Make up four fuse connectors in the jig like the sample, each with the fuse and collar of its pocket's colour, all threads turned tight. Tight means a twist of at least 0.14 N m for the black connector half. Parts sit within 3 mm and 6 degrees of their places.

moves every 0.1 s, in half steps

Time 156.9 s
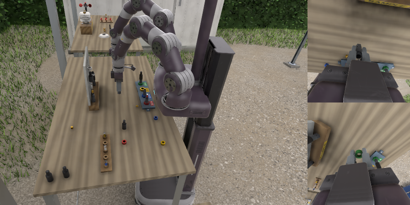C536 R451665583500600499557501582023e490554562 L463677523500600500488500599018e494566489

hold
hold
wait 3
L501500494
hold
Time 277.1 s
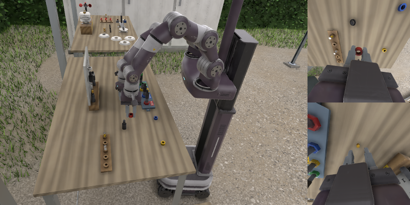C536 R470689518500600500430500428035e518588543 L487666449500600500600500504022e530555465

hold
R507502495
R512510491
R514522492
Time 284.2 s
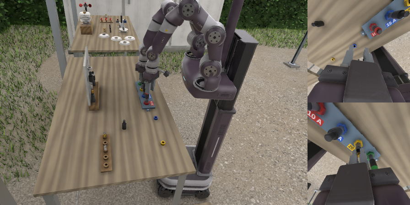C536 R498680560500600500408500539011e531562567 L510662497499600501558500581032e545543491

L518524393498500499500
L518524393
L519524391
L520526389
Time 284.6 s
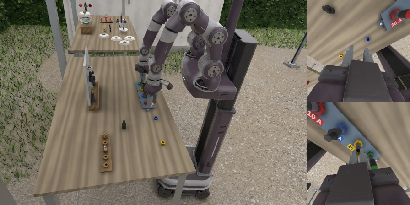C536 R498680560500600500408500539011e531562567 L514667475500600501558499581032e543545479

R502498501 L519526391
L519526391
L521526392
L521524392
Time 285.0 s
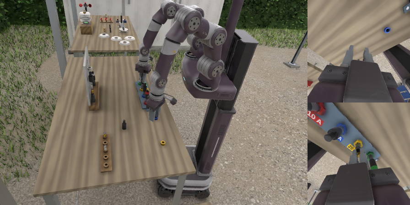C536 R498680560500600500408500539011e531562567 L517673452500600502558499581032e541550464

L519524391496500500500
L518526393
L519526395
L516526408
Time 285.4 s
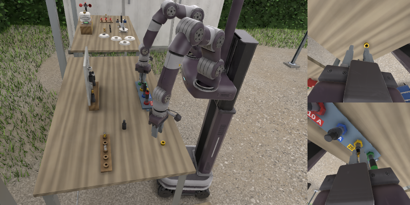C536 R498680560500600500408500539011e531562567 L520678430500600501558499581032e542556449

L514526423
L512522447
L509516468
L505510484
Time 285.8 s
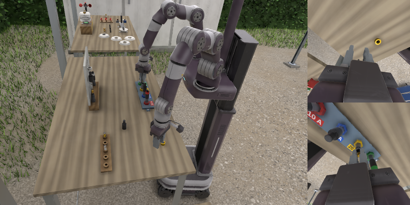C536 R498680560500600500408500539011e531562567 L522683419500600501558500581032e543561441

L503506495
hold
hold
hold
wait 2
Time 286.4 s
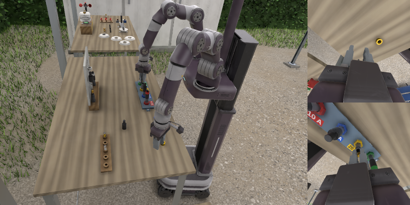C536 R498680560500600500408500539011e531562567 L522684419500600500558500581032e543562440

R502498504 L501498505
hold
hold
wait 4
R502502501
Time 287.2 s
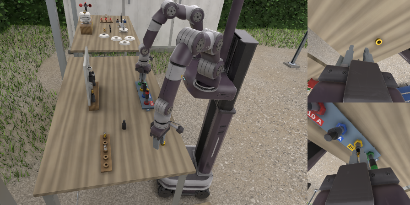C536 R498680560500600500408500539011e531562567 L522684419500600500558500581032e542562441

R501504498
R500506496
R501506494
R502510497
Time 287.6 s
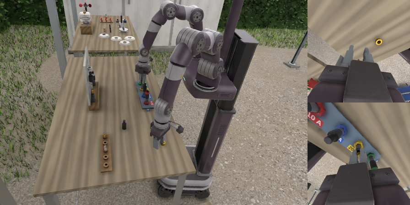C536 R498681559500600500408500539011e530563566 L522684419500600500558500581032e542562441

R502514501
R503510502
hold
hold
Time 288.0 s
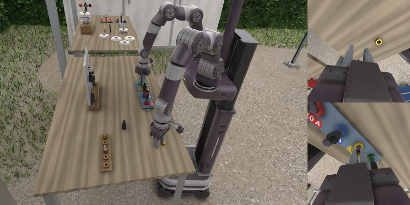C536 R498683559500600500408500539011e530565566 L522684419500600500558500581032e542562441

hold
hold
hold
R502500501
hold
hold
R502502501
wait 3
R502500501
R503500502500500500517
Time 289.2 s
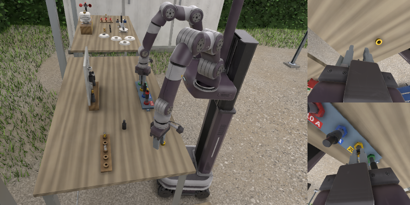C536 R497683558500600500408500539011e529565566 L522684419500600500558500581032e542562441

hold
hold
R502498501
hold
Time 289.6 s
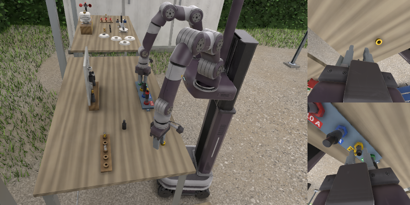C536 R498683558500600501408500539028e529565565 L522684419500600500558500581032e542562441

hold
R501480503
R503458499499500502519
R507440488499506502500
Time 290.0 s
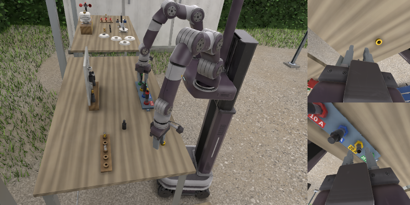C536 R498678558499600500408499540047e532561566 L522684419500600500558500581032e542562441

R513434470500514500500
R521446440501516498500
R529464413499516497500
R535486400498516499500
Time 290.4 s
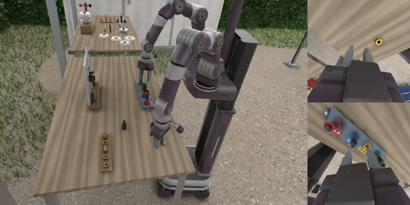C536 R502668543500600501413500550047e539554561 L522684419500600500558500581032e542562441

R534498397498516499500
R534504397498516499500
R537506396498516499500
R537506396498516499500
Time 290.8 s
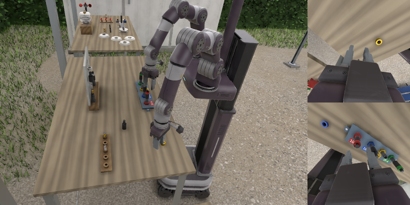C536 R509669521500600501420499560047e543556548 L522684419500600500558500581032e542562441

R535506395497516501500
R535510395497516501500
R536514398498516499500
R534526402498516499500
